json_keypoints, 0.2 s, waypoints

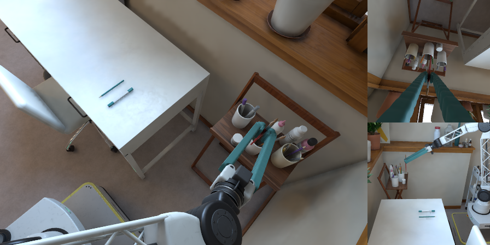R 919 -305 258, 86 8 -50, -10 100 -1, 10. Camera 536 -279 873, 33 27 -91, 70 -71 5
{"arm": {"points": [815.7, -314.1, 317.2, 920.9, -319.5, 257.9, 918.1, -290.2, 257.5]}}

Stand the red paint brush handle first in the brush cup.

{"arm": {"points": [839.6, -328.0, 314.8, 946.2, -331.3, 258.9, 944.9, -311.3, 258.8]}}
